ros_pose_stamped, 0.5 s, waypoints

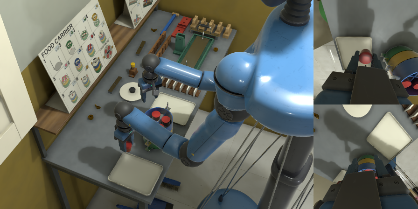R 554 -54 995, 7 -4 -100, -52 -86 0, 50. L 511 187 934, 0 0 -100, -3 -100 0, 39. Base. Camera -142 965 2315, 36 -56 -74, -84 -54 0
right_pose: {position: {x: 0.5536, y: -0.0543, z: 0.9950}, orientation: {x: 0.962, y: -0.269, z: 0.042, w: 0.011}}
right_gripper: {position: 0.0496}
left_pose: {position: {x: 0.5110, y: 0.1871, z: 0.9336}, orientation: {x: -1.000, y: 0.017, z: -0.001, w: 0.002}}
left_gripper: {position: 0.0386}
base: {forward: 0.0000, left: 0.0000, turn_left: 0.000}

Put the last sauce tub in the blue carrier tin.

right_pose: {position: {x: 0.6826, y: -0.1362, z: 0.9779}, orientation: {x: 0.990, y: 0.007, z: 0.142, w: -0.002}}
left_pose: {position: {x: 0.5160, y: 0.0742, z: 1.0043}, orientation: {x: -0.963, y: -0.271, z: 0.003, w: 0.004}}
left_gripper: {position: 0.0358}
